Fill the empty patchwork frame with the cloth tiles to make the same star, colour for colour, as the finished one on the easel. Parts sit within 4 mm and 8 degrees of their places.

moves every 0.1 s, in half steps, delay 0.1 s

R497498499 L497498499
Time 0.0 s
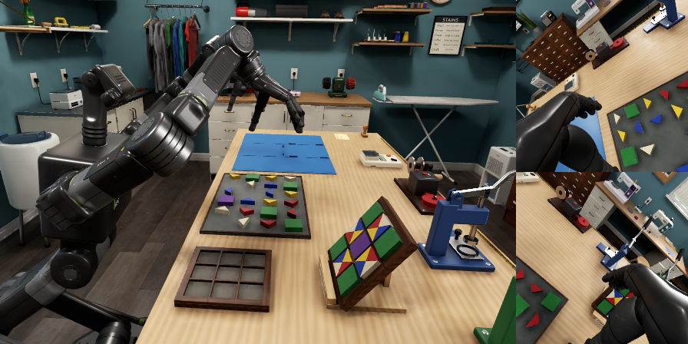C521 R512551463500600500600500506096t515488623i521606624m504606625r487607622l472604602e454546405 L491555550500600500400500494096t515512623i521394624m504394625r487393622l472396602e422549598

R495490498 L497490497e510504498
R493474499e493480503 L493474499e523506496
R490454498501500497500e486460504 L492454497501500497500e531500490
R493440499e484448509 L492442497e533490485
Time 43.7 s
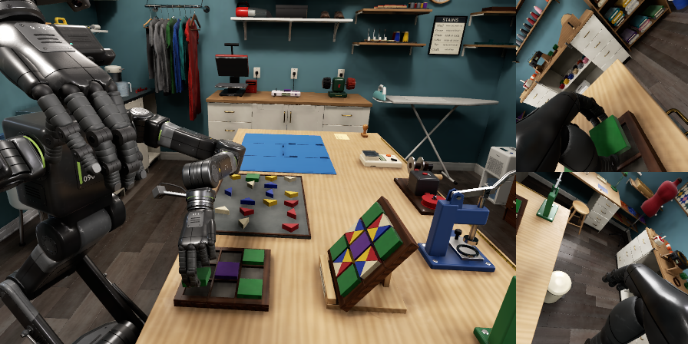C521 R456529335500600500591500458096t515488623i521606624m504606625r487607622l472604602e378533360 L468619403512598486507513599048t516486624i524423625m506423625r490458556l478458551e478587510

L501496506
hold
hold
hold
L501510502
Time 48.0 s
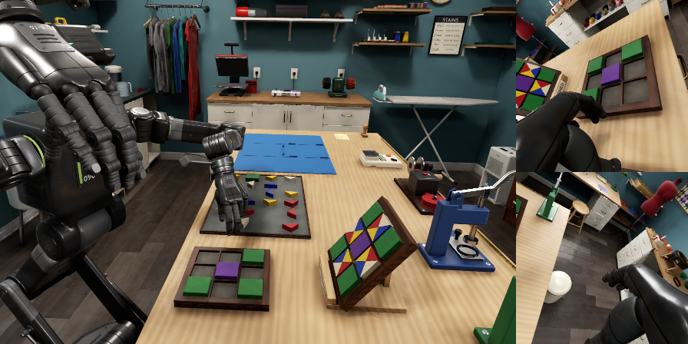C521 R456529335500600500591500458096t515488623i521606624m504606625r487607622l472604602e378533360 L482618460500600500454500589062t515492624i524415625m506415625r490460566l478460558e478583557

L530498643501464502500
L529498645501464502500
L528498643500464500500l501500501
L524498645502464499500
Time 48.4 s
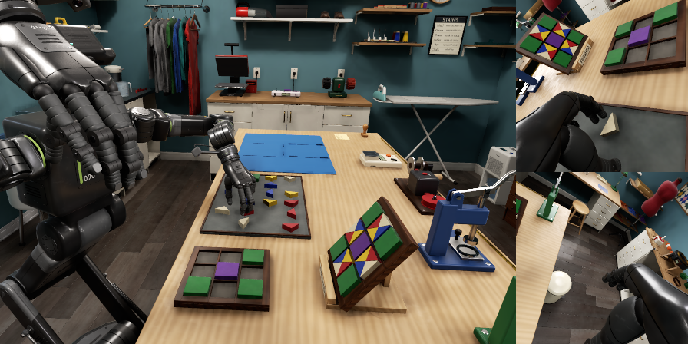C521 R456529335500600500591500458096t515488623i521606624m504606625r487607622l472604602e378533360 L487618488500600500435500576062t515492624i524415625m506415625r490460566l478461559e465579582

L522500641502464499500
L521500644502464499500
L521498642500464500500
L520496645500464500500
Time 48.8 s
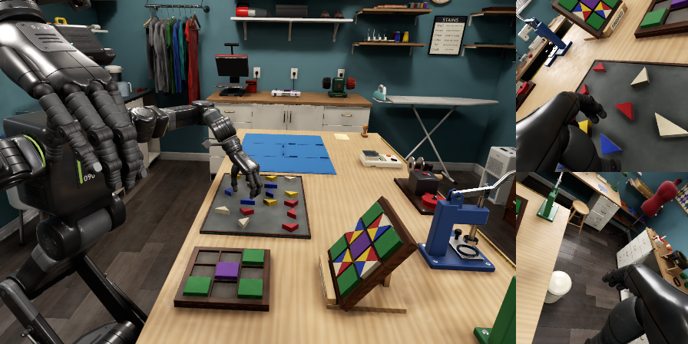C521 R456529335500600500591500458096t515488623i521606624m504606625r487607622l472604602e378533360 L492618515500600500419500558062t515492624i524415625m506415625r490460566l479461560e445570601

L518498646500464500500e386446545
L517498644500464500500e396458532
L516498642500464500500
L517498639500464500500
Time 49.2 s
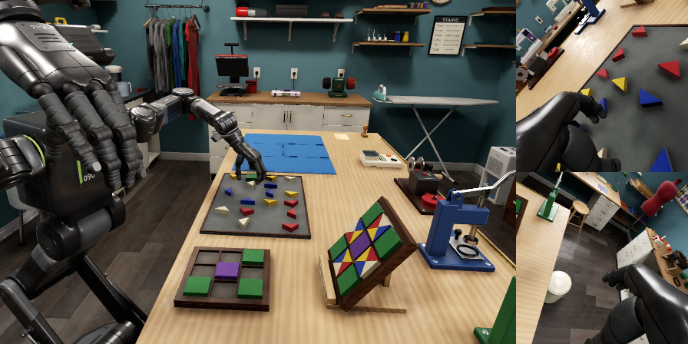C521 R456529335500600500591500458096t515488623i521606624m504606625r487607622l472604602e378533360 L495618542500600500407500537062t515492624i524415625m506415625r490460566l479461560e423559610

L517500639502464499500
L514504619503468501500
L509512588503476501500
L504514548500486500500
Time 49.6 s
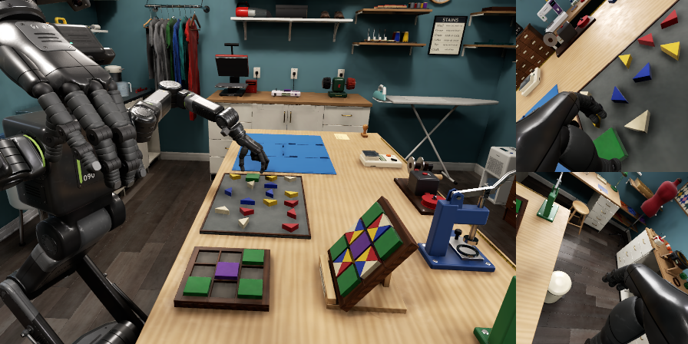C521 R456529336500600500591500458096t515488623i521606624m504606625r487607622l472604602e378533360 L498619567500600500401500516062t515492624i524415625m506415625r490460566l479461560e410553612

L503510521
hold
hold
hold
hold
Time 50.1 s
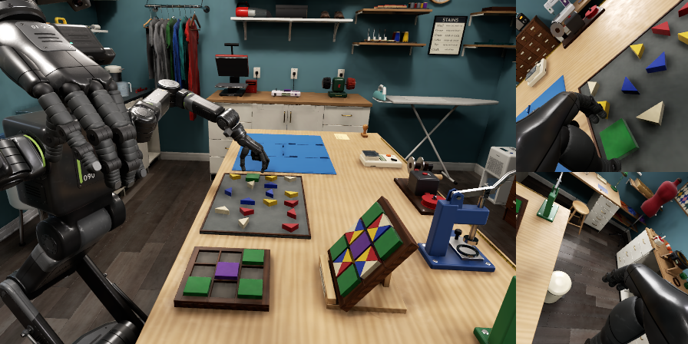C521 R456529336500600500591500458096t515488623i521606624m504606625r487607622l472604602e378533360 L498621571500600500401500512062t515492624i524415625m506415625r490460566l479461560e408552612

hold
L500498496
L499498494
hold
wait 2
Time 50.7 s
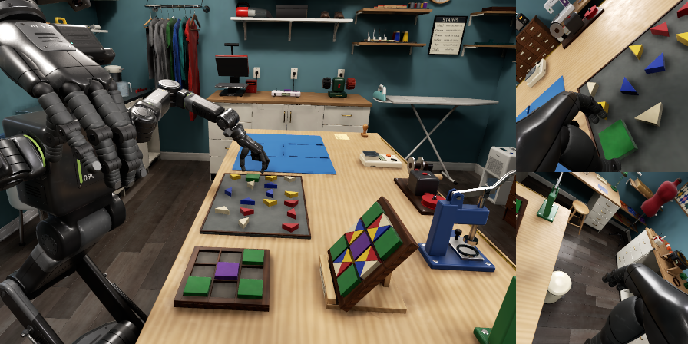C521 R456529336500600500591500458096t515488623i521606624m504606625r487607622l472604602e378533360 L498620571500600500401500512062t515492624i524415625m506415625r490460566l479461560e408552612

L499514498e504510500
L501528497
L501532497
L501524497t500498500i500502500m500503500
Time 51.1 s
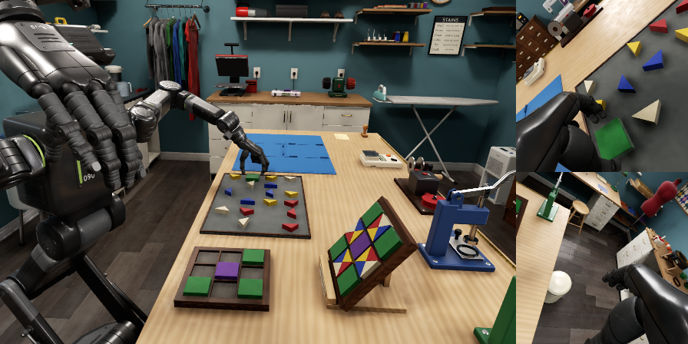C521 R456529336500600500591500458096t515488623i521606624m504606625r487607622l472604602e378533360 L498624571500600500401500512062t515492624i524415625m506415625r490460566l479461560e409553612

L499514498t500496500m500502500
L499510498t500498500i500502500
Lt500496500i500505500m500505500
L500500500t499496500i500505500
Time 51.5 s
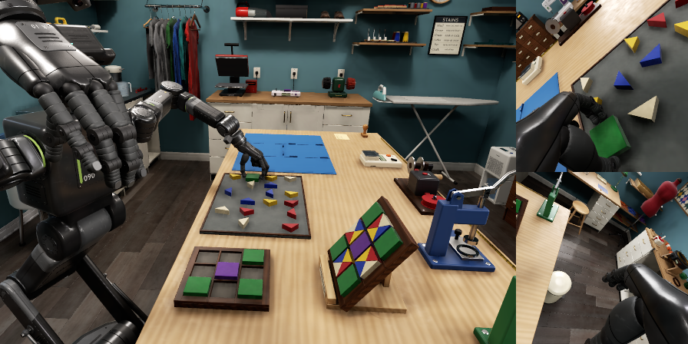C521 R456529336500600500591500458096t515488623i521606624m504606625r487607622l472604602e378533360 L498627570500600500401500512057t516489625i524417625m506417625r490460566l479461560e410554612

Lt499496500i500505500m500505500
Lt500501500i500505500m500505500
Lt500499500i500501500m500501500
Lt501493500i499501500m500501500r500500499l500500499
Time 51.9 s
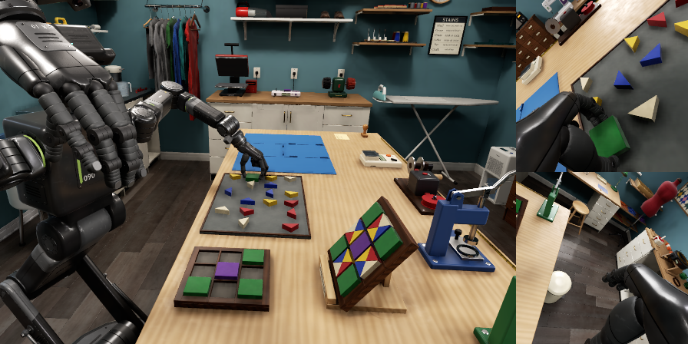C521 R456529336500600500591500458096t515488623i521606624m504606625r487607622l472604602e378533360 L499627571500600500401500512051t515488625i524423625m506422625r490460566l479461560e410554612

L499498498t501487499i499502500m500502500r500500497l500500497
Lt501487498i499504499m500504499
L499496498t500488498i500507499m500507498r500500497l501500497
L499490498i500508499r500500497
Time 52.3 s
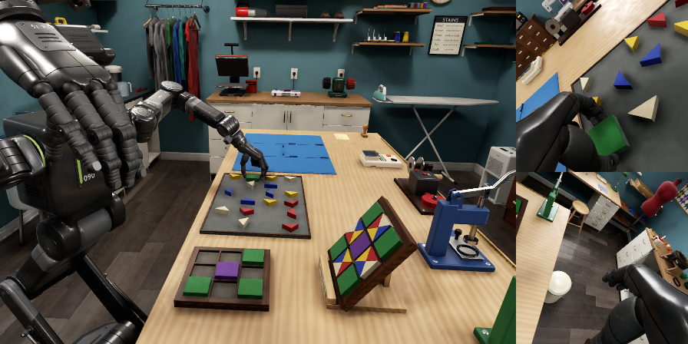C521 R456529336500600500591500458096t515488623i521606624m504606625r487607622l472604602e378533360 L498627570500600500401500512049t515485624i523421625m506421625r490460563l479460557e410554612

L500470496l501499498
L498452486502504499500r500500497l500500498
L488442450502516499500
L479446411501528497500r500499497l500500498
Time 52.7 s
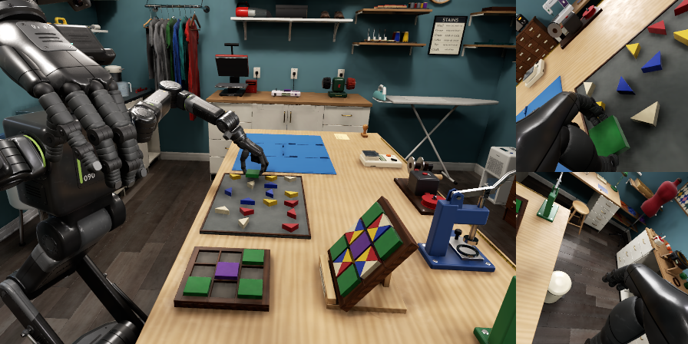C521 R456529336500600500591500458096t515488623i521606624m504606625r487607622l472604602e378533360 L498621569501600500401500513048t515486624i524422625m507422625r490460560l479460554e409553612

L474464376503538497500
L472480361503542497500e556530497
L470494356503546497500r500499498l500499499
L470496357500546496500
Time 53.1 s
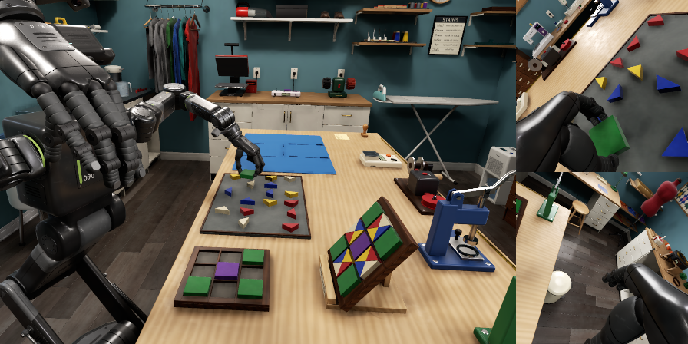C521 R456529335500600500591500458096t515488623i521606624m504606625r487607622l472604602e378533360 L493615546503600502407502537048t515486624i524422625m507422625r490459558l479460552e415555612

L470500357499546494500
L470500356499546494500r500499499l500499499
L468500356500546496500
L468498356500546496500
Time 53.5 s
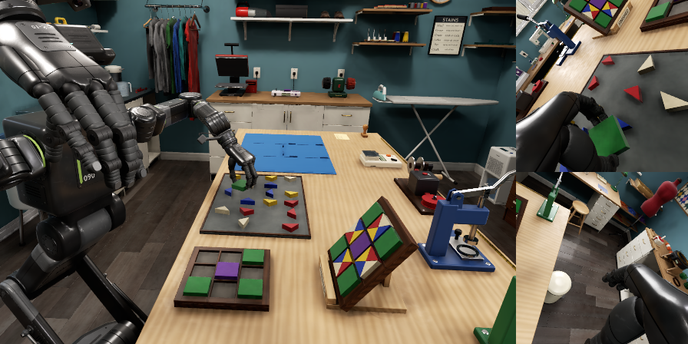C521 R456529335500600500591500458096t515488623i521606624m504606625r487607622l472604602e378533360 L488615519507600501423505563048t515486624i524422625m507422625r490458556l478458551e432563608

L469498358499544494500
L470498357499544494500e615552410
L469498358498544495500e607548397
L469498358498546495500e597542385
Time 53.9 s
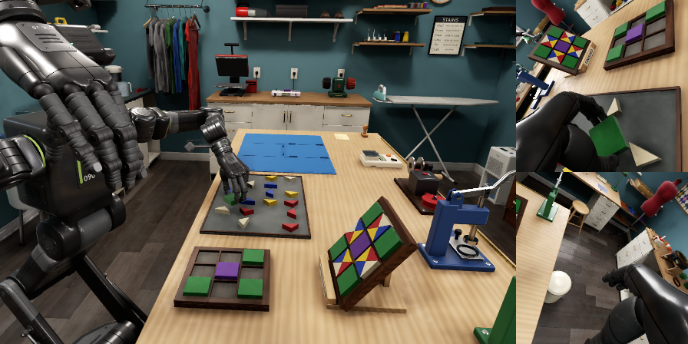C521 R456529335500600500591500458096t515488623i521606624m504606625r487607622l472604602e378533360 L483615492510599499445507583048t515486624i524422625m507422625r490458556l478458551e454574594

L466498357498546495500e586540380
L469498360498546495500
L468498361496544495500t502487499r499499500
L468498361496544495500
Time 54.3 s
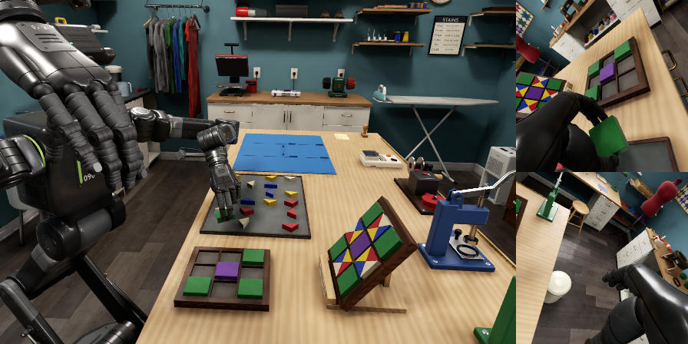C521 R456529335500600500591500458096t515488623i521606624m504606625r487607622l472604602e378533360 L477615464513599494473509596048t515486624i524422625m507422625r490458556l478458551e472582571

L467498365496544495500
L472500375496542495500
L478512403495532498500e515510412
L485522439497520497500
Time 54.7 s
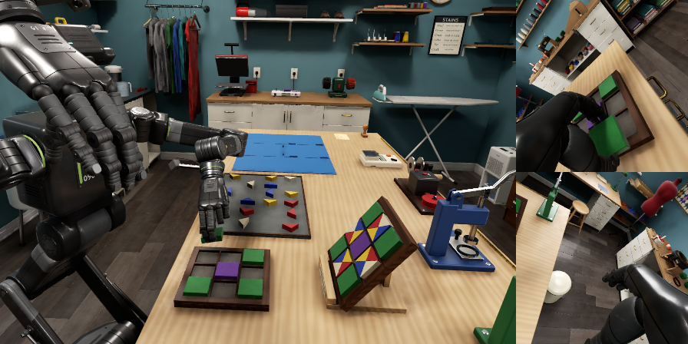C521 R456530335500600500591500458096t515488623i521606624m504606625r487607622l472604602e378533360 L472616439513599489501511599048t516486625i524422625m507422625r490457556l478458551e480585546

L493518475497510499500
L498508495
hold
hold
